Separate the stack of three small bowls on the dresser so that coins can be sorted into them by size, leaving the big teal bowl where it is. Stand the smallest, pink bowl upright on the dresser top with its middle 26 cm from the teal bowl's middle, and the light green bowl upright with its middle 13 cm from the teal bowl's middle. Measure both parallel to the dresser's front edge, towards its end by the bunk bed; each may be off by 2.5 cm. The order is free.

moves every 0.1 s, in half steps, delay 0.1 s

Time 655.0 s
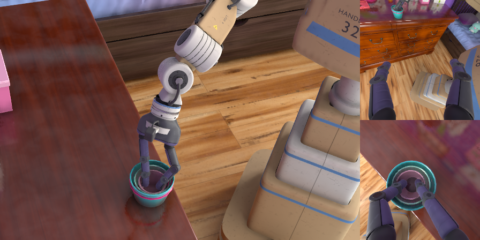C547 R510745434480586452408500539015t500464646i500496652e552680517 L653699469421560513499478597126t500575646i500426647e751686452

hold
hold
R505498504
R505494504
R505490504
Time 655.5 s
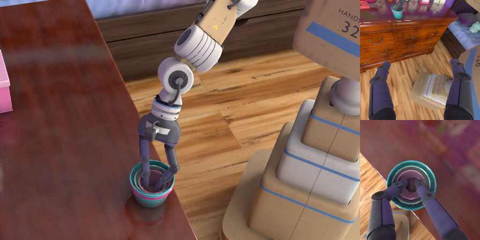C547 R510745434481586452408500538016t500464647i500496652e553680517 L653699469421560513499478597126t500575646i500426647e751686452

R503486505
R503482505t500506498i500508502
R503482505t500511496
R504482507t500512496
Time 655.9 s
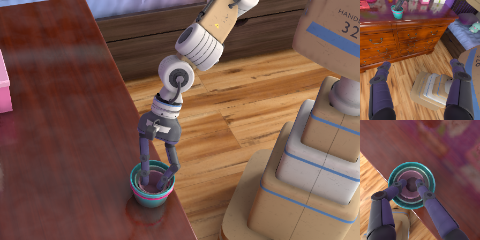C547 R510742434480586452408500538017t500465646i500498653e553679516 L653699469421560513499478597126t500575646i500426647e751686452

R504484507t500502500
R502490508t500496502
Rt500494502
hold
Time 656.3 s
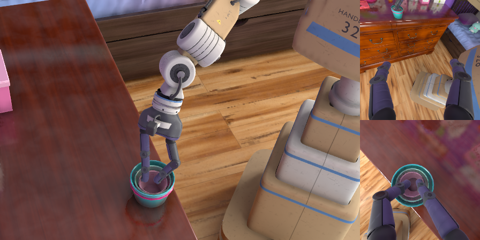C547 R510740434480586452408500538012t500469645i500498653e553677517 L653699469421560513499478597126t500575646i500426647e751686452

hold
Rt500496500
hold
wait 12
R503510505
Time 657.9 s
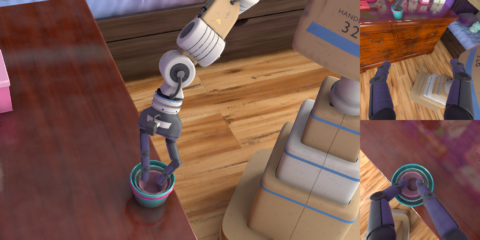C547 R510740434480586452408500538018t500464646i500498653e553677517 L653699469421560513499478597126t500575646i500426647e751686452

R503520505
R503514505
hold
hold
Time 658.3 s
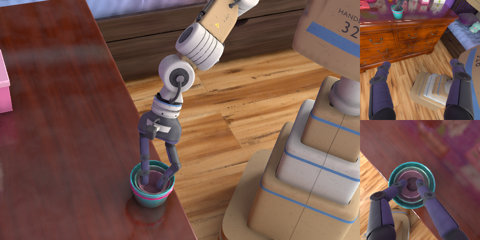C547 R510743434480586452408500538018t500464646i500498653e553679517 L653699469421560513499478597126t500575646i500426647e751686452

hold
hold
hold
R502498508
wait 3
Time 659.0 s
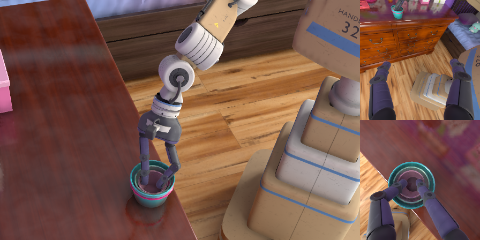C547 R510743434480586452408500538018t500464646i500498653e552679517 L653699469421560513499478597126t500575646i500426647e751686452

R503500505
R503504505
hold
hold
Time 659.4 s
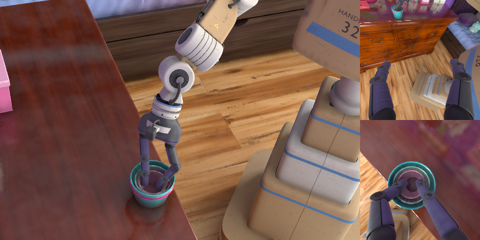C547 R510744434480586452408500538017t500464646i500497653e553679517 L653699469421560513499478597126t500575646i500426647e751686452

Rt500500501
Rt500501501
R502500508
R501502506
R501504506t500499500
hold
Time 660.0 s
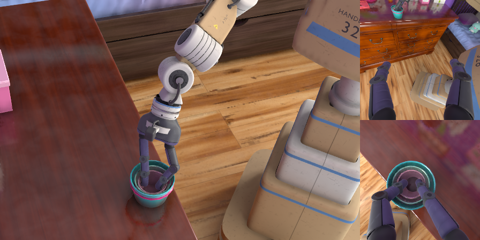C547 R510745434480586452408500538015t500465646i500497653e552680517 L653699469421560513499478597126t500575646i500426647e751686452

Rt500497499
Rt500497498
Rt500496498
R501500506
R501504506t500497500
R501506506t500498502
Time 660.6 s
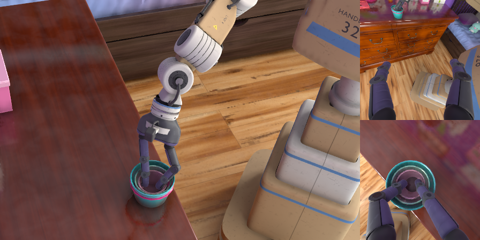C547 R510745434480586452408500538015t500464644i500495652e552680517 L653699469421560513499478597126t500575646i500426647e751686452

hold
hold
hold
R501500506
R502496508
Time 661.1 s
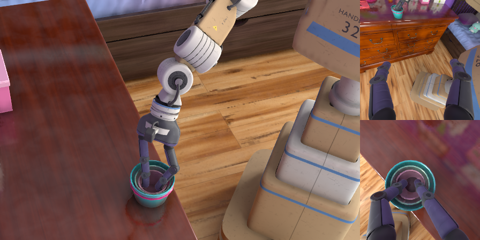C547 R510745434480586452408500538013t500464646i500494652e552680517 L653699469421560513499478597126t500575646i500426647e751686452

hold
R501496506
hold
Rt500499500i500504501
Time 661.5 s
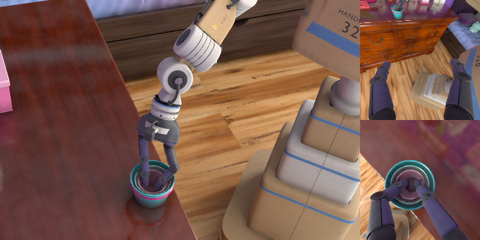C547 R510745434480586452408500538015t500464646i500495652e552680517 L653699469421560513499478597126t500575646i500426647e751686452

hold
R503496505t500501500
R503492505t500501500
Rt500500501
Rt500499500
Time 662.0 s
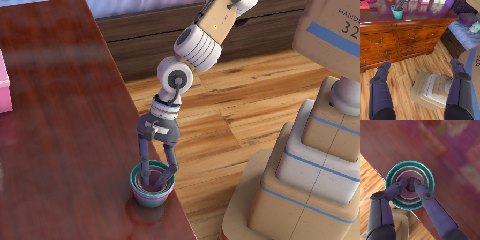C547 R510744434480586452408500538013t500464646i500493651e552680517 L653699469421560513499478597126t500575646i500426647e751686452

hold
hold
R504492507
R504488507
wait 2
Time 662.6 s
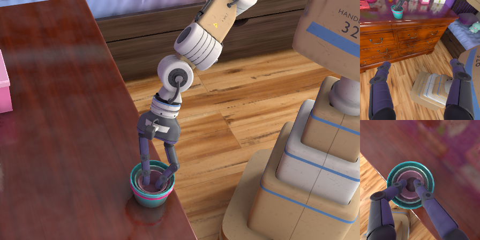C547 R510743434480586452408500539014t500463646i500493651e552679517 L653699469421560513499478597126t500575646i500426647e751686452

hold
Rt500507500
hold
hold
hold
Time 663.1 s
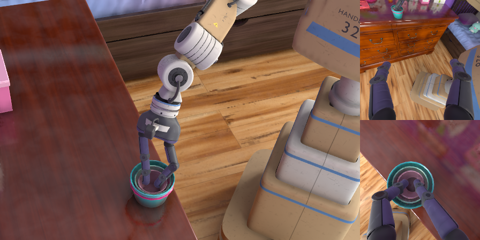C547 R510743434480586452408500538008t500469646i500493651e552679517 L653699469421560513499478597126t500575646i500426647e751686452

hold
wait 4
R505506504502504508500
R505514501506508515500
R502512503504506511500
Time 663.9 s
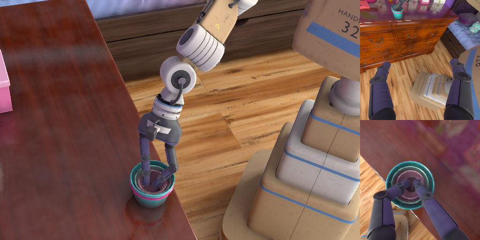C547 R510745434475586455409494541007t500470646i500493651e554680516 L653699469421560513499478597126t500575646i500426647e751686452

R496502509
R491498512
R487498513
R487498513
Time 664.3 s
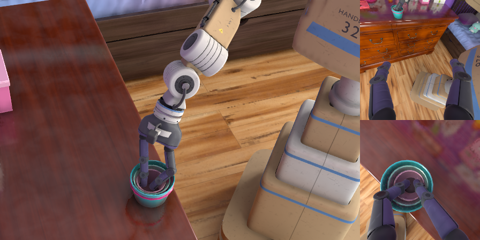C547 R508745435473585456409493542005t500470646i500491651e554680516 L653699469421560513499478597126t500575646i500426647e751686452

R485498514
R485498514t500501500e508518490
R487498513t500502500e508518490
R489498513
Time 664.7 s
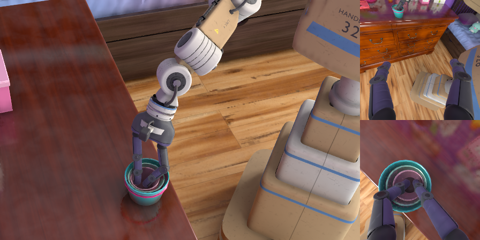C547 R504745436473585456409493542004t500471646i500491650e554682515 L653699469421560513499478597126t500575646i500426647e751686452

R491498512
R493498511t500499500i500508503
R496498509t500498500
hold
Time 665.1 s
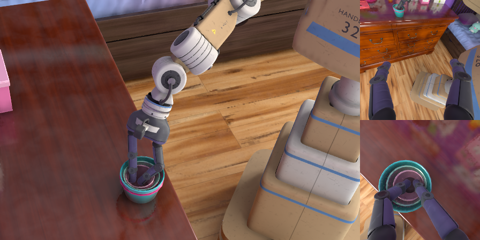C547 R502745437473585456409493542005t500471646i500492651e554683515 L653699469421560513499478597126t500575646i500426647e751686452

Rt500498500
Rt500497500
hold
Rt500488500i500501500
Rt500476501
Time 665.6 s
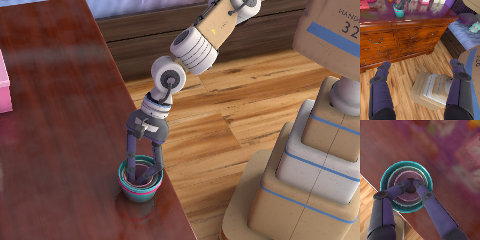C547 R502745437473585456409493542006t500470646i500492651e554683515 L653699469421560513499478597126t500575646i500426647e751686452

Rt500477500i500502501
Rt500477499
Rt500478497
R505502504t500479496
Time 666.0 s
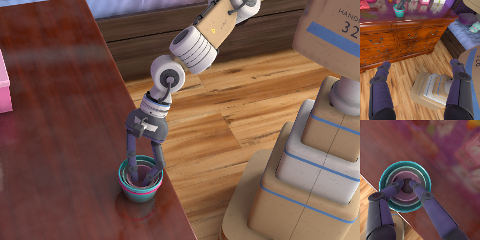C547 R501745438472585456410492542012t500453647i500482646e554683515 L653699469421560513499478597126t500575646i500426647e751686451

R507502503500500500500t500480496
hold
hold
hold
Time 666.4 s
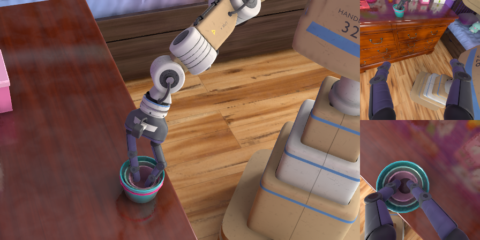C547 R501745437472585456410492542013t500449645i500478644e554683515 L653699469421560513499478597126t500575646i500426647e751686452

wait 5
R508498505
R508494505
hold
hold
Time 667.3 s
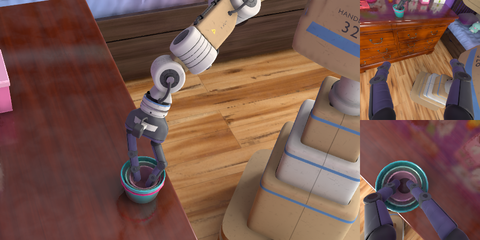C547 R501745438472585456410492542014t500447645i500478644e554683515 L653699469421560513499478597126t500575646i500426647e751686452

hold
R505496504
R505492504
hold
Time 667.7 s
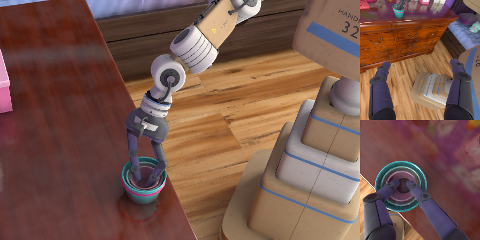C547 R501744437472585456410492542016t500445645i500478644e554683515 L653699469421560513499478597126t500575646i500426647e751686452

hold
hold
hold
R504494507
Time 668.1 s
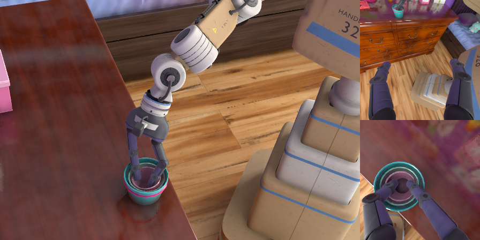C547 R501744437472585456410492542018t500444645i500478644e554682515 L653699469421560513499478597126t500575646i500426647e751686452

R504490507
hold
hold
hold
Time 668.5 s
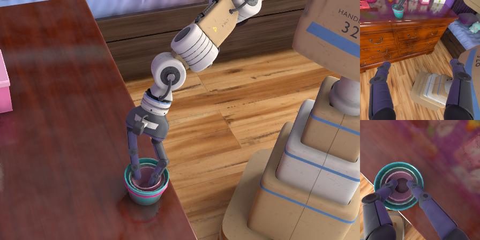C547 R501743437472585456410492542019t500443644i500479645e554682515 L653699469421560513499478597126t500575646i500426647e751686452

R504498507
R504502507
R504506507
R504508507
hold
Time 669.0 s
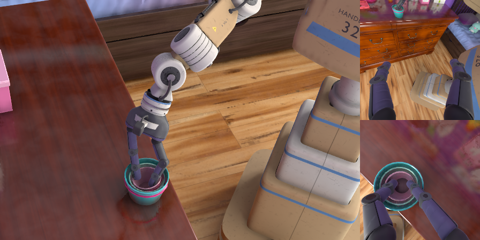C547 R502743437472585455410492542019t500443644i500478644e554682515 L653699469421560513499478597126t500575646i500426647e751686452

R504508507
hold
hold
Rt500517502
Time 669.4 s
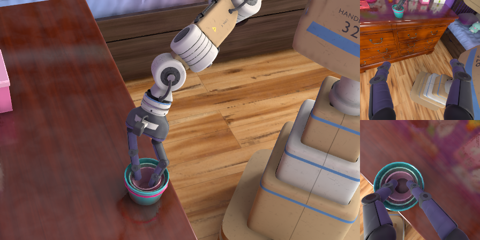C547 R502743437472585455410493542019t500443644i500478644e554682515 L653699469421560513499478597126t500575646i500426647e751686451

Rt500522501
Rt500519500i500513506
Rt500511499
Rt500506499i500506502
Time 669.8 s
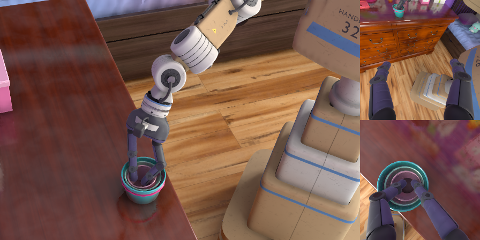C547 R502745437472585456410492542009t500464645i500490650e554682515 L653699469421560513499477597126t500575646i500426647e751686452

hold
Ri500502501
hold
hold
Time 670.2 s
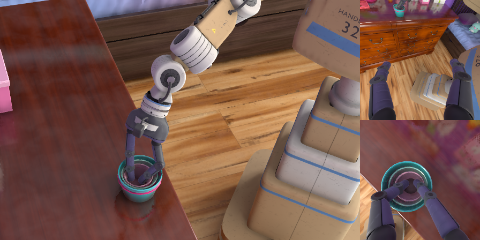C547 R502745437472585456410492542008t500468645i500493651e554682515 L653699469421560513499478597126t500575646i500426647e751686452

R506490506
R509476504
R513448502
R514430503
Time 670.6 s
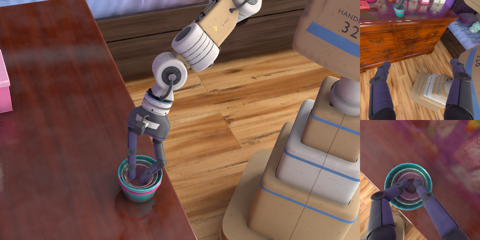C547 R503739437472585456409492542009t500468645i500493651e555680515 L653699469421560513499478597126t500575646i500426647e751686452

R510448506
hold
hold
hold
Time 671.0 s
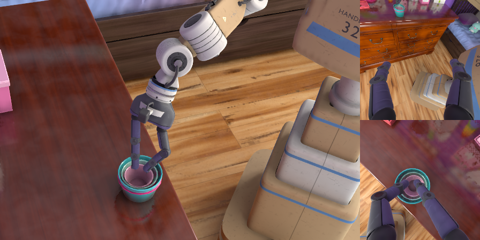C547 R503733436472585456410492542009t500468645i500493651e557677514 L653699469421560513499478597126t500575646i500426647e751686452

hold
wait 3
Rt500521504i500516504
Rt500543501i500520505
Rt500559491i500514503
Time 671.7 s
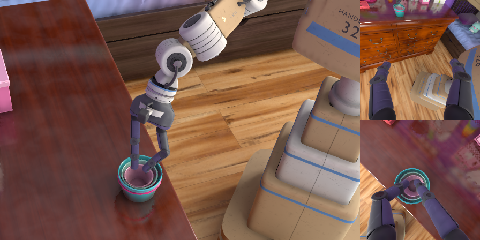C547 R503733436472585456410492542003t500479648i500498653e557677514 L653699469421560513499478597126t500575646i500426647e751686452

Rt500551484
Ri500492498
Rt500531480i500492499
Rt500524484
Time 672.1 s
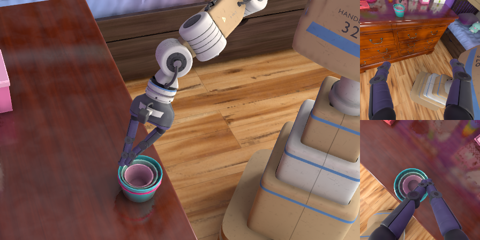C547 R503733436472585456410492542000t500512648i500523658e557677514 L653699469421560513499478597126t500575646i500426647e751686452

Rt500524482i500488499
Ri500488499
Rt500522482i500489499
Rt500521482i500490499
